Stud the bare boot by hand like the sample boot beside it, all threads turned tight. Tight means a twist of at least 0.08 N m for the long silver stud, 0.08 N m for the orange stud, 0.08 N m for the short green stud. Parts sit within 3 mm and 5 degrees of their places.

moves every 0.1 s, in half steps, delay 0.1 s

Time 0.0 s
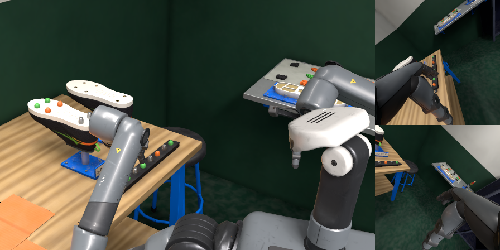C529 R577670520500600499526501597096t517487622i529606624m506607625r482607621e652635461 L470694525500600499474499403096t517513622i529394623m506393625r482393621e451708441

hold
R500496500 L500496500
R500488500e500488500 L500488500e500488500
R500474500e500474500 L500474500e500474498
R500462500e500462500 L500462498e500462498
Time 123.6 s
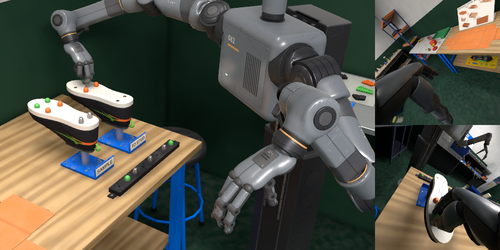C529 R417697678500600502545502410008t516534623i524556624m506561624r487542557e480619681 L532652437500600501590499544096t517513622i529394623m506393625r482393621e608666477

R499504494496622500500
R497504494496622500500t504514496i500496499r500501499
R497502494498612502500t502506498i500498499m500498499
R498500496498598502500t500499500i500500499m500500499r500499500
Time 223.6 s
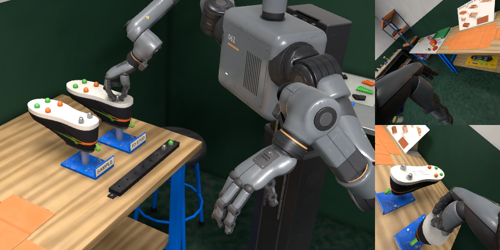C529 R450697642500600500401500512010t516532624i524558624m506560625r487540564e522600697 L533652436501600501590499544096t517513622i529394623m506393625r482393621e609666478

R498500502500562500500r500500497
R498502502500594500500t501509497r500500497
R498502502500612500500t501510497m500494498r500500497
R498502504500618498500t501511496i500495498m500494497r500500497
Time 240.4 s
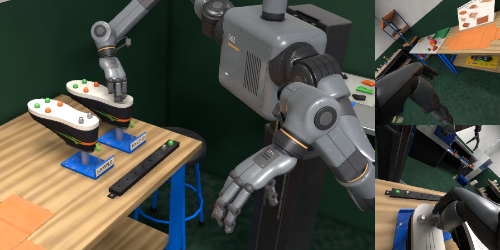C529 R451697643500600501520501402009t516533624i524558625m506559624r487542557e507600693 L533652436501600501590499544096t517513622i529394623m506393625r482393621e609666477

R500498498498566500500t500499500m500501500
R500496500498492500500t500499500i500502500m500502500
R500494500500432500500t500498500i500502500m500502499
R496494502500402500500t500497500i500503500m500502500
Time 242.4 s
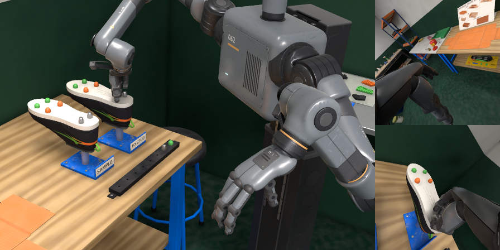C529 R449697643500600500471500596020t516528624i525565625m506565625r487540567e489601684 L532652436501600501590499544096t517513622i529394623m506393625r482393621e609666478

R502504498500436500500t500506500i499495500m500495500
R500500500500470502500t500501500i499494500m500494500
Ri499495500m500494500
Ri499494499m500500499
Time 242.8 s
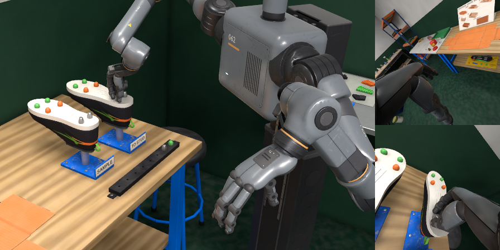C529 R450697643500600500445500583011t517531624i524558625m506559626r487540567e495600688 L533652436500600501590499544096t517513622i529394623m506393625r482393621e609666478

R500502500t501506498i500498499m500498498
R502504500500520500500t501512497i500497499m500496498r500500498
R502508502500554500500t502516495i500496498m500493497r500500497
R502510504500586498500i500494498e437502458
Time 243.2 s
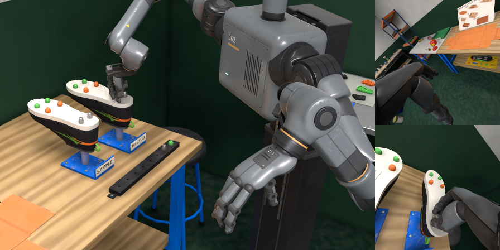C529 R450698643499600500468500595008t517533624i524558625m506559624r487540565e491601686 L533652436500600501590499544096t517513622i529394623m506393625r482393621e609666478

R503512506500606498500t501516495i499493497m500492497r500500497e437502452
R505514506500616498500t501517495i499491497m500491497r500500497
R506514503500620498500r500500497
R508514501498622498500t502518494m500491496r500500497
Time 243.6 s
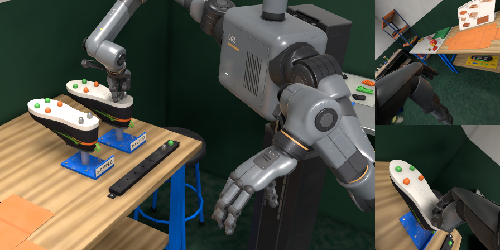C529 R450698643499600500541500591008t517534624i524558625m506559625r487540561e480602678 L533652436500600501590499544096t517513622i529394623m506393625r482393621e609666478

R508514501498620500500r500500497
R508514499498620498500
R506514497498620498500r500501498e511508513
R506514497498622498500e522502520
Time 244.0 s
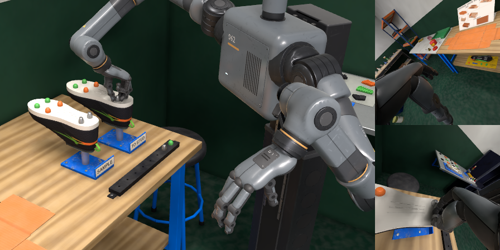C529 R450698643499600500596501527008t517533624i524557624m506558624r487541558e481604680 L532652437500600501590499544096t517513622i529394623m506393625r482393621e609666478

R506514495498622498500
R504514496498622498500r500501499
R501514494498622498500
R499514492498622498500 L500500498
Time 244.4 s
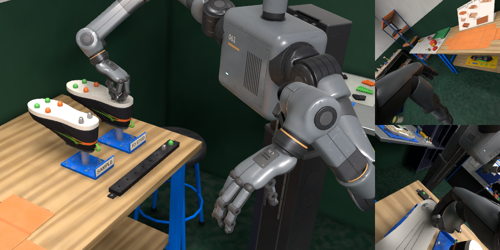C529 R451698644499600501581501441007t511533623i524554623m506559624r487542557e492603687 L533651437500600501590499544096t517513622i529394623m506393625r482393621e609666478

R497514492498620498500
R493514493498620498500
R491512495498624498500e585484527
R490512497498618500500e585486521
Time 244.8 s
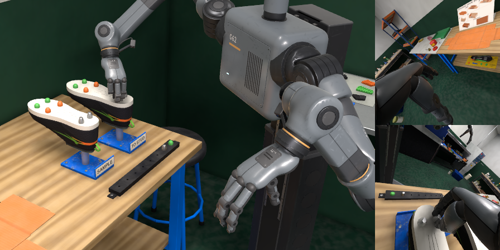C529 R451698643500600501507501400003t503534622i524549622m506558624r487542557e509599694 L534651437500600501590499544096t517513622i529394623m506393625r482393621e609666478

R488512499498602500500e566486511
R486510503498574500500t516518496i500503501r500501499e541492504
R486510503500538498500 L488502499
R488506505t509508499i500503501m500495499
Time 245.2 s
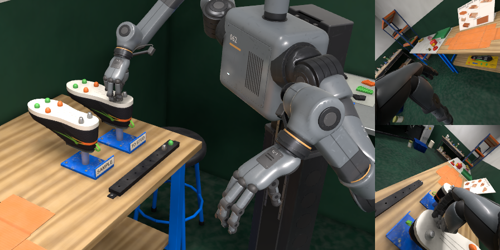C529 R451698642500600500456500410001t501535621i523546620m506559623r486543556e519597695 L534652436500600501590499544096t517513622i529394623m506393625r482393621e609666478

R492498505t501500500i500501500m500500501r500499501
R492492505t501499500i500502500m500501500 L494498503
R494488505t501498500i500502500m500501499 L496498502
R494480505500502502500t501498500i500502500m500502499
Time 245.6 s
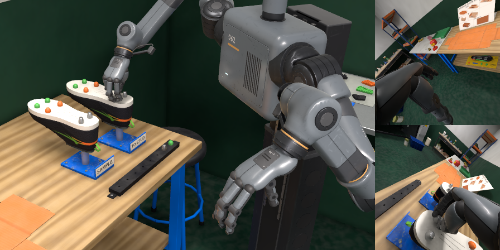C529 R451697642501600500455501411005t502533621i524549621m506560624r487542557e521596695 L533652436501600501590499544096t517513622i529394623m506393625r482393621e609666477

R494472505t500497500i500502500m500503500
R498474504t505493501i501514502m500508501r500499503
Rt510494502i501517503m500506501r500499505
Rt511496502r500498506
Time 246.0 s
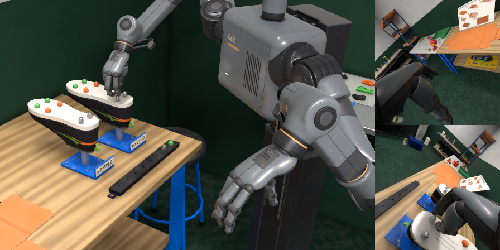C529 R451692643500600500454500411020t507527622i525561623m506567624r487541560e524594695 L532652436501600501590499544096t517513622i529394623m506393625r482393621e609666477

R498500498t509498501r500500506
R498500498i500503501r500500504
Rt503500500r500500503
R502488500500476500500
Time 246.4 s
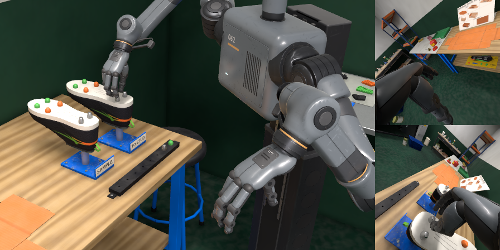C529 R451692643500600500456500410026t516525623i525568624m506568624r487540566e523594695 L532652436501600501590499544096t517513622i529394623m506393625r482393621e609666477

R502462500500430500500
R500448500500396500500t501494500i501506500m500506500
R502452496500386500500t501489500i501511500m500512500
R505462491502382500500t500484500i501516500m500516500
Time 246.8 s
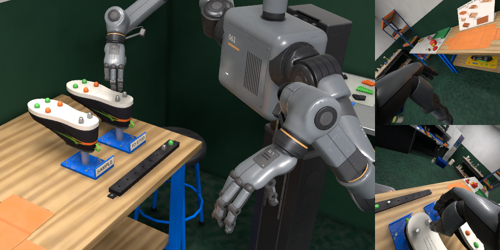C529 R451682642499600500528500404041t517518623i526576625m506576625r487540566e514596694 L532652437501600501590499544096t517513622i529394623m506393625r482393621e609666477

R511470491502380500500t500482500i502517500m500517500
R513476489502382498500t500482500i502517500m500517500
R515478488502382498500t500487500i501512500m500513500
R515480488502382500500m500507500 L502500500
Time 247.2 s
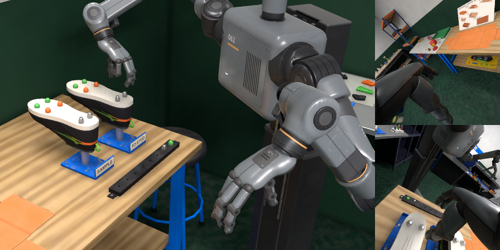C529 R454677640499600500592501460080t517498624i528595625m506595625r487540567e499599690 L532652436501600501590499544096t517513622i529394623m506393625r482393621e609666477

R515482486502382500500
R515484486502382500500
R515484486502382500500e463496474
R517486486502382500500
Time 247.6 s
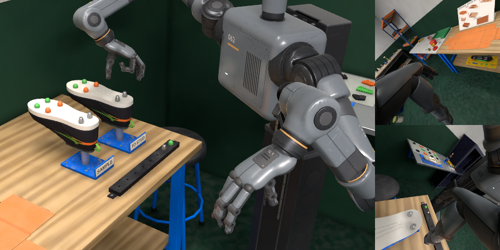C529 R457674637499600499589501545083t517497623i528596625m506596625r487540567e490601685 L532652436501600501590499544096t517513622i529394623m506393625r482393621e609666478

R517484486502384500500
R519486486502384500500
R517486488502384502500
R517486488502382502500
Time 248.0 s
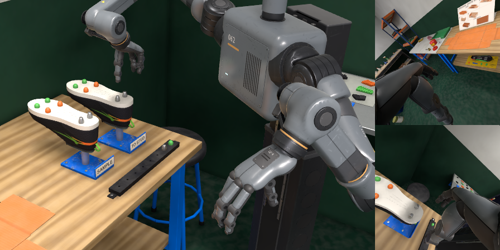C529 R460671635500600499533501594083t517497623i528596625m506596625r487540567e489599684 L533652436501600501590499544096t517513622i529394623m506393625r482393621e609666477

R517484486502384500500
R513488491502410500500
R508494495500456500500
hold
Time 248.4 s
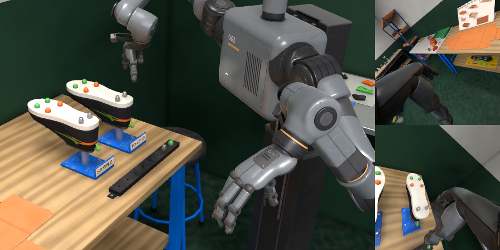C529 R463669633499600500471500596083t517497623i528596625m506596625r487540567e497597688 L533651436500600501590499544096t517513622i529394623m506393625r482393621e609666477

hold
hold
hold
hold
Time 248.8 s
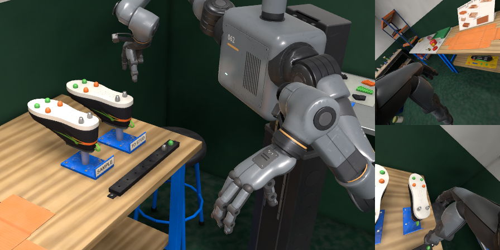C529 R463669633500600500471500596083t517497623i528596625m506596625r487540567e497597688 L532652436501600501590499544096t517513622i529394623m506393625r482393621e609666477

R504500502
hold
hold
hold
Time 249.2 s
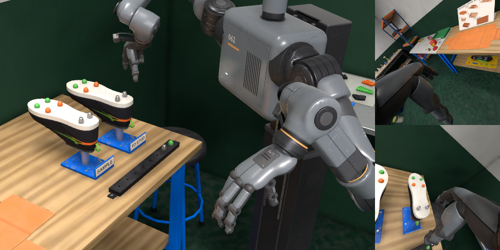C529 R463669633500600499471500596083t517497623i528596625m506596625r487540567e497597688 L533652436501600501590499544096t517513622i529394623m506393625r482393621e609666478

hold
hold
R500500500
hold
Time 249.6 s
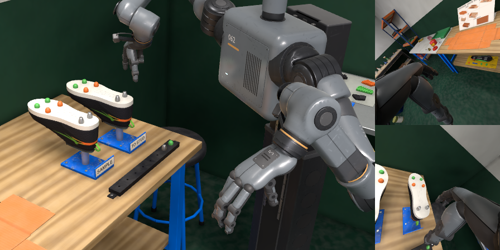C529 R463669633500600500471500596083t517497623i528596625m506596625r487540567e497597688 L533652436501600501590499544096t517513622i529394623m506393625r482393621e609666478

hold
hold
hold
hold
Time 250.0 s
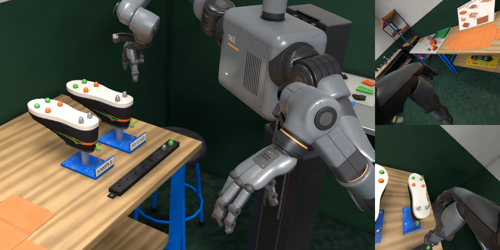C529 R463669633500600499471500596083t517497623i528596625m506596625r487540567e497597688 L533652436501600501590499544096t517513622i529394623m506393625r482393621e609666478

done
